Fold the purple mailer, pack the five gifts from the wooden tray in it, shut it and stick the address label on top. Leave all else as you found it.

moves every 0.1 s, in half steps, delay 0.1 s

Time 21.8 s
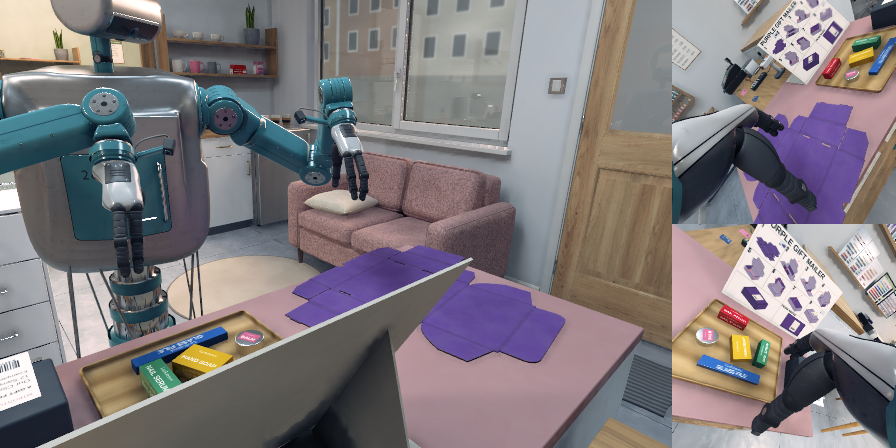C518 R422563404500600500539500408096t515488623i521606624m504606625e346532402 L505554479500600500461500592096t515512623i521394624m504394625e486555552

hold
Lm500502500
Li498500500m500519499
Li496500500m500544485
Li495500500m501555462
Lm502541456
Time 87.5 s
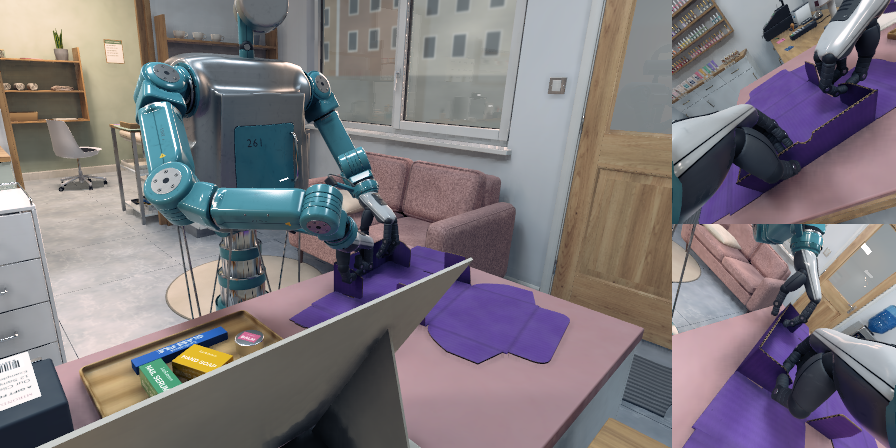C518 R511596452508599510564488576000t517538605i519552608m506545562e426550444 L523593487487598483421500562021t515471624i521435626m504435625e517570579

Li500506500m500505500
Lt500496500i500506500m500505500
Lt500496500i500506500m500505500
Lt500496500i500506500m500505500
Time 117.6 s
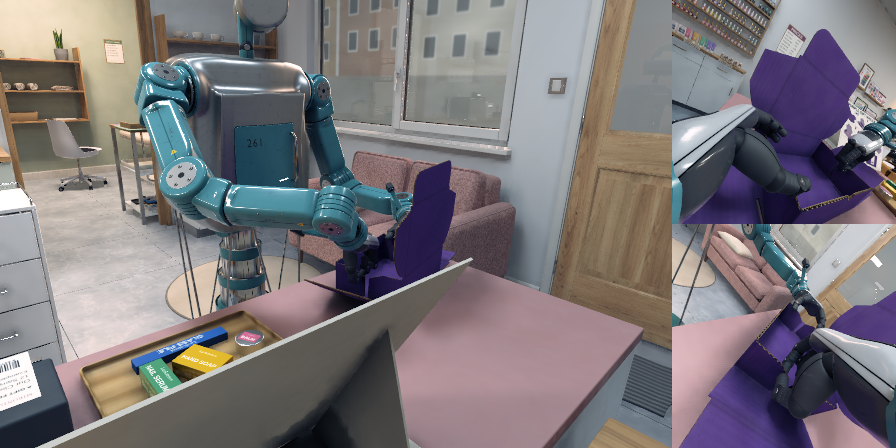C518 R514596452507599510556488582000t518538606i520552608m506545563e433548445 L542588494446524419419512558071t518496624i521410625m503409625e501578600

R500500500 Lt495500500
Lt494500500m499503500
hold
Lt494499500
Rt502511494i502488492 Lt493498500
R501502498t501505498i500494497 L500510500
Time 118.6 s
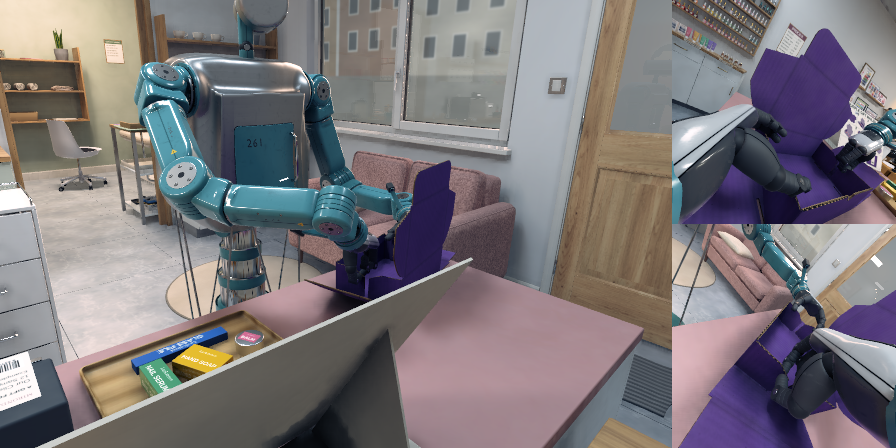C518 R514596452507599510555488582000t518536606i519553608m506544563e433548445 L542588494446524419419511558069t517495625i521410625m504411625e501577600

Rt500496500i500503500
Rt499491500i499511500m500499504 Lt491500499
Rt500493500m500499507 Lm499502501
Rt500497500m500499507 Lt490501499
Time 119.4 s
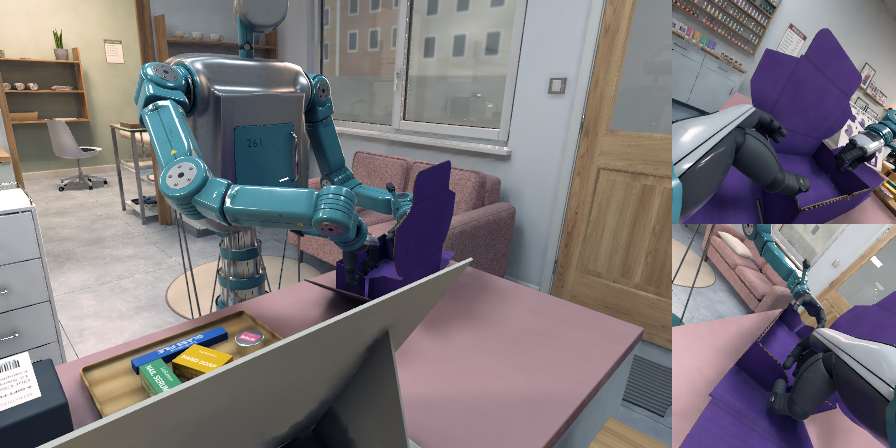C518 R514596452507599510555487582010t518529606i518565608m506543573e433548445 L542588494446524419419511558069t516495624i521410625m504411626e502577600

R500466500 Lt490501499
R496450494501508503500
R488448482505518509500 Lt489501499
R480452469510530513500
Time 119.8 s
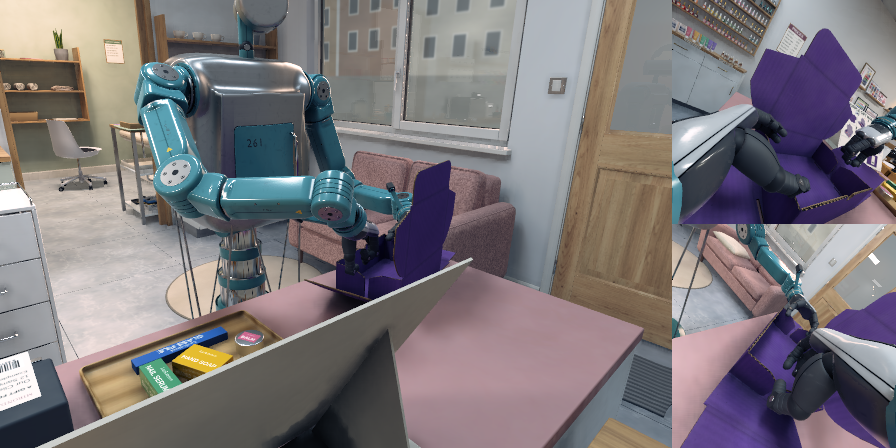C518 R512587450505599511561488578010t518529606i518565608m506543574e430546442 L542588494446524419419511558070t516495624i521410625m504411626e502577600

R474456457512540513500 Lt489501499m499501499
R470462451513546516500
R468464451515548517500
R471466454515548517500
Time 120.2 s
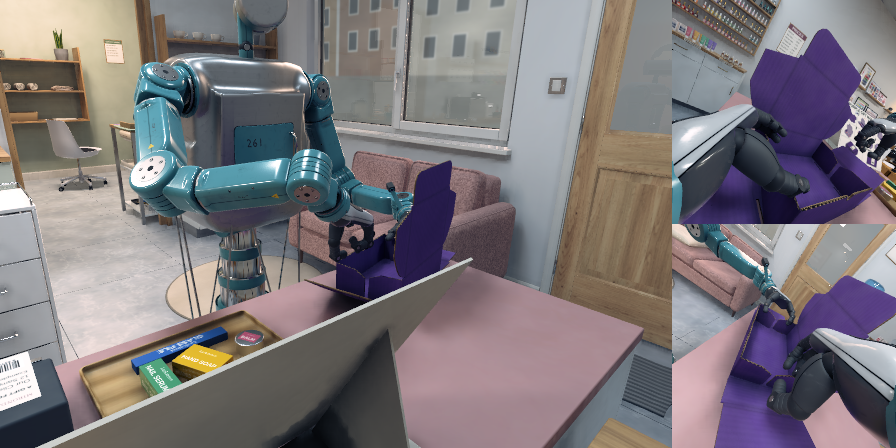C518 R507579442500598519581489557010t518529606i518565608m506543574e424544439 L542588494446524419419511558070t515496625i521410625m504411625e502577600

R475470460515548517500
R480478469514548519500
R486486475514546519500
R491492484512534513500 Lt490501498
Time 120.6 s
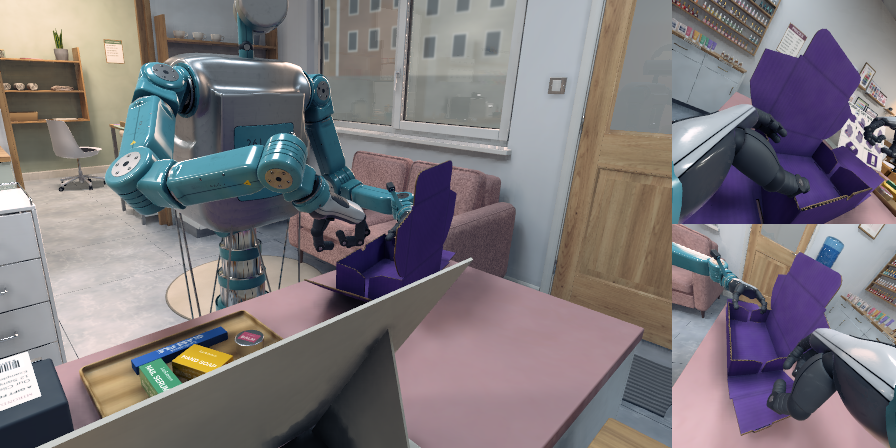C518 R501573435496595530597497524010t518529606i518565608m506543574e415542435 L542588494446524420419511558070t515496625i521410625m504411625e502577600

hold
R501500498500504500500
Lm499501501
R502500501500500500500 Lt489503499
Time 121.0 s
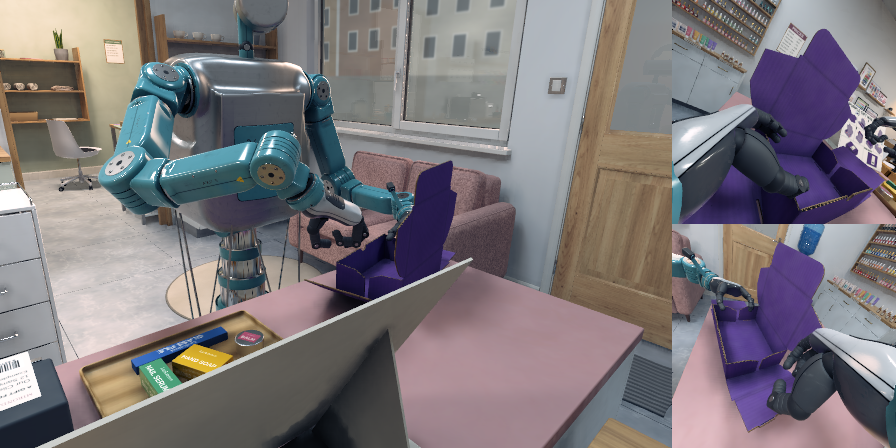C518 R500572434496594534599500512010t518529606i518565608m506543574e413542434 L542588494446524419419511558069t515495624i521410625m504411625e502577600

L497512501
Rt500497505i499504506m500500505
Rt500486514i499516515m499505523
R501500498t501475518i501531516m498529544
Rt499466512i503534508m498552543 Lt490501499
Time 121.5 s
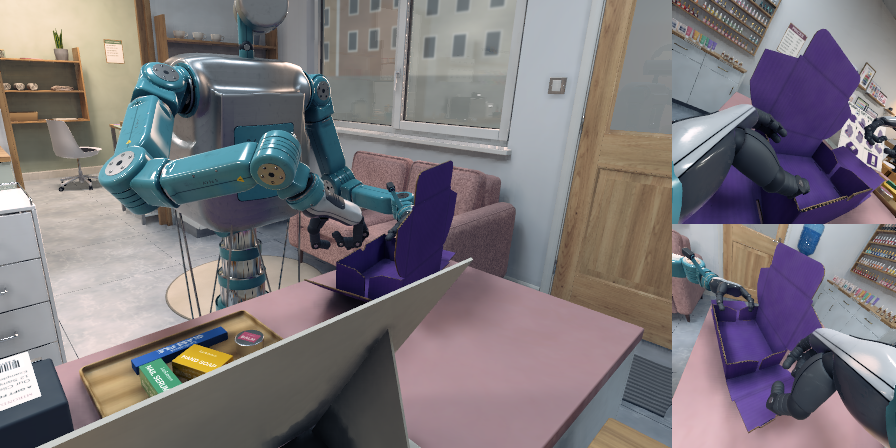C518 R500572434496594534599500513017t518525612i516572616m506543582e413542434 L542588494446524419419511558071t515496624i521410625m504410626e502577600

Rt499472503i505522501m499552526 Lm499502500
Rt497484498m500536507
Rt498493498m500518500
hold
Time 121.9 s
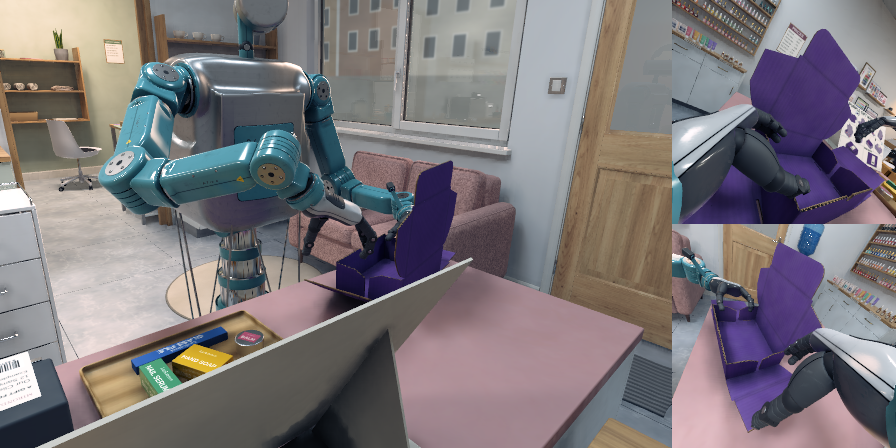C518 R500572434496594534599500513096t516489623i521605624m504601626e413542434 L542588494446524419419511558071t515497625i521410625m504410626e502577600

hold
Lt490500498
Lt491500498
Lm499502499
Rt500505501i500499500m500499500
R495504491509516499500t500512502i500494501m500493500
R488508482521536495500t500517501i500489501m500488500e455510499
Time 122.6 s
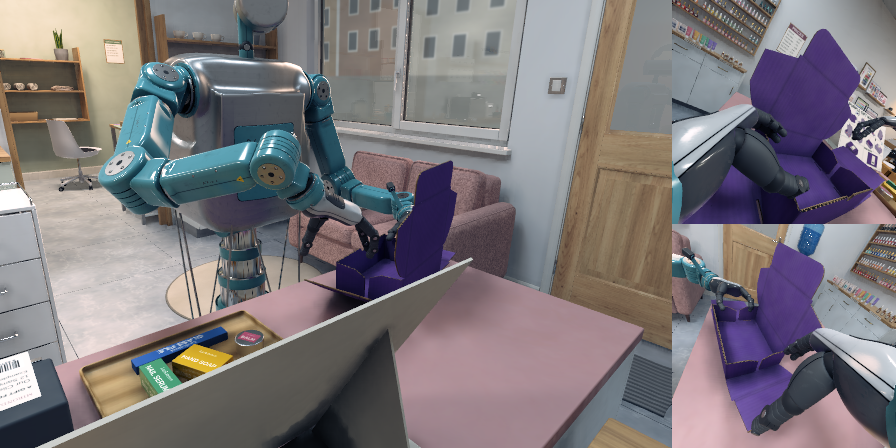C518 R500572433496594535599500511096t515490623i521604625m504606625e412542434 L542588494446524419419511558069t515495624i521410625m504411625e502577600

R479512472528548494500t500514500i500486500m500488500 Lt490502499
R475514464528552494500t500511500i500488500m500488500
R473516459528552494500i500490500m500488500 Lt490503499m499501501
R469518458528552494500t500504500m500495500
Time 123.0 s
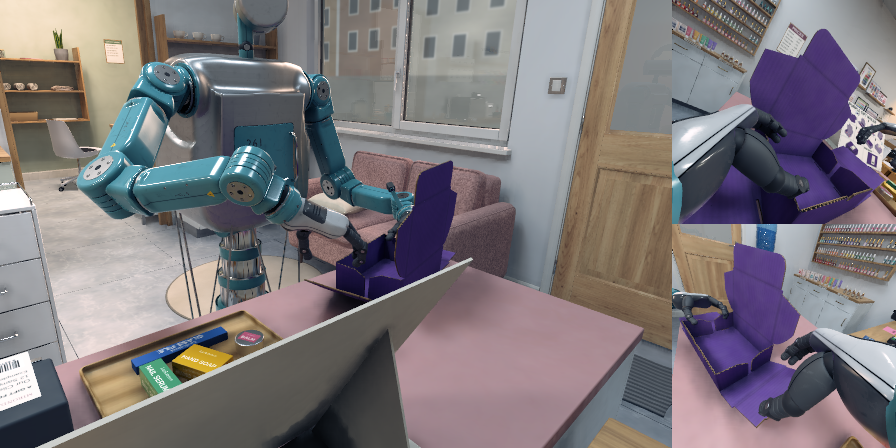C518 R496574428516585550597497475067t515508624i521588625m504590625e398546436 L542588494446524420419511558070t515496624i521410625m504411625e502577600

R472530463524546494500i500496500m500495500
R477548471519536495500t500506500m500499500
R491568486512520496500t499500500
R502582501504508500500t500499500m500498500
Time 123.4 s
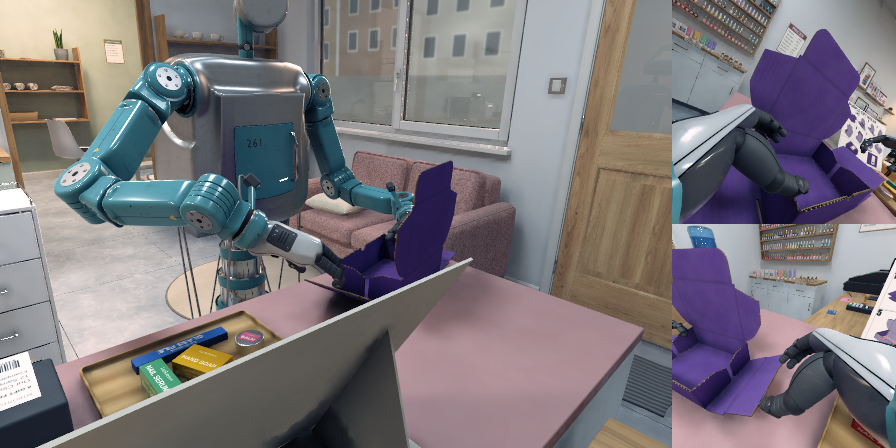C518 R491582421535575556585500447057t515512624i521583625m504585625e390550440 L542588494446524420419511558071t515496624i521410625m504410625e502577600

R516566524t500498500 Lt491501499
R529538541 Lm499502500
R533508547496492500500
R530488544490484498500
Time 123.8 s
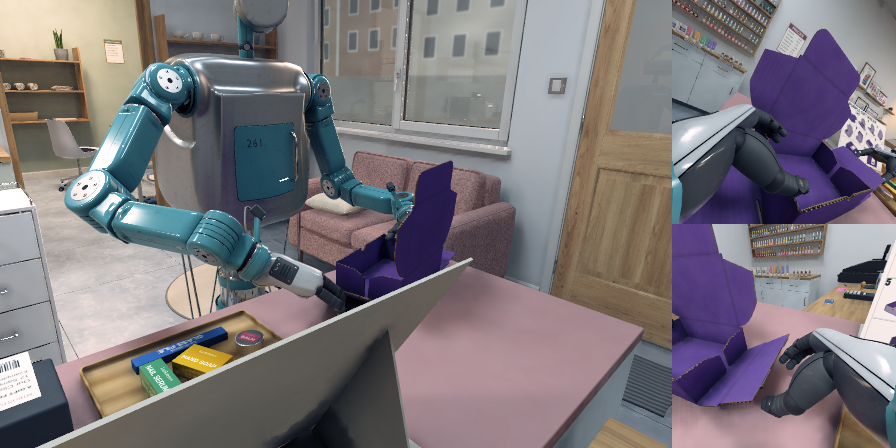C518 R496593427536574556584500446057t515511624i521583625m504583625e393555443 L542588494446524420419511558071t515496624i521410625m504410625e502577600

R524474533484470496500
R515470521478456496500
R511472511472448493500
R509480506472446493500
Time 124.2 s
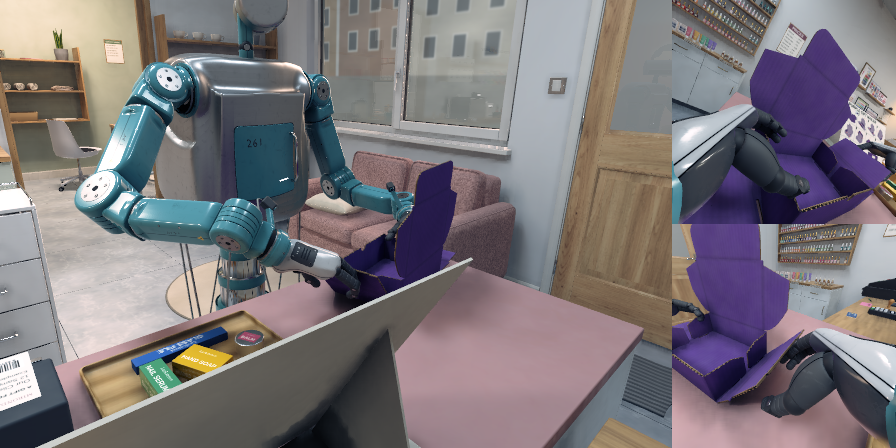C518 R499588433524581553595492470057t515511624i521583625m504583625e400553441 L542588494446524419419511558071t515496624i521410625m504410625e502577600

R509484504472448495500
R509486504472448495500
R511486504472448495500 Lt491500499
R513486505472446493500
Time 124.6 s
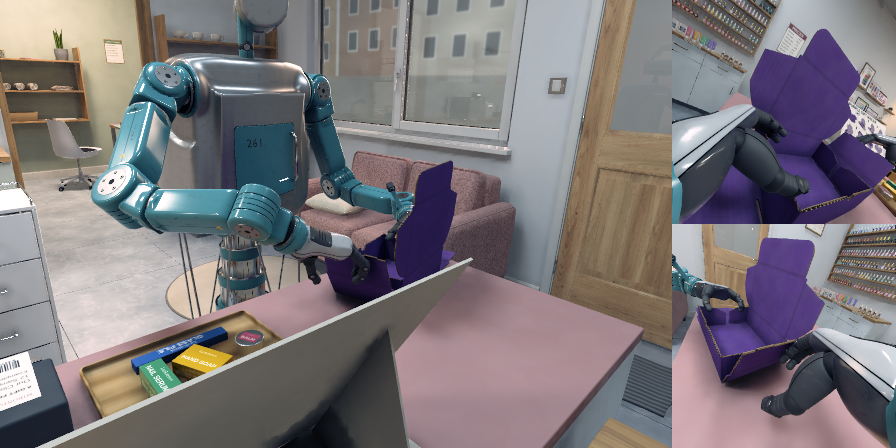C518 R500585433510589543599486506057t515511624i521583625m504583625e407550439 L542588494446524419419511558071t515496624i521410625m504410625e502577600

R516484508472446493500
R518486509472448495500
R517488511472448495500
R516488513472448495500
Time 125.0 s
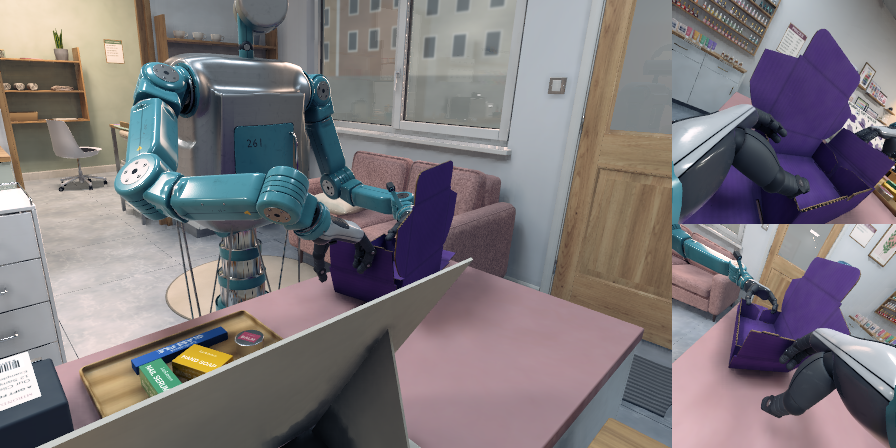C518 R503582434501597526587487547057t515511624i521583625m504583625e419545437 L542588494446524419419511558070t515496624i521410625m504410625e502577600

R522484520472450495500
R531482531474452494500 Lm499502499
R536486540480462496500m500501500
R536492544488476497500
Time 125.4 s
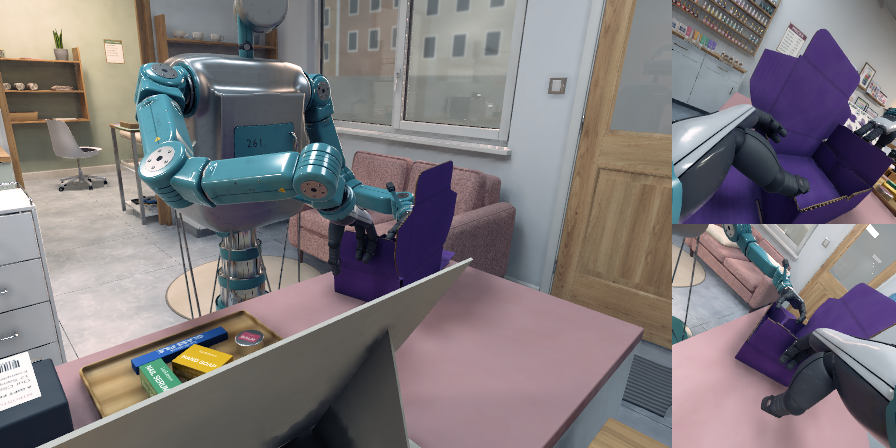C518 R507579438499600506563496577057t515511624i521583625m504582625e430539438 L542588494446524419419511558070t515496624i521410625m504411625e502577600

R534504546
R531518547498496499500m501503500
R527530541 Lt491501500m499501501
R522538532
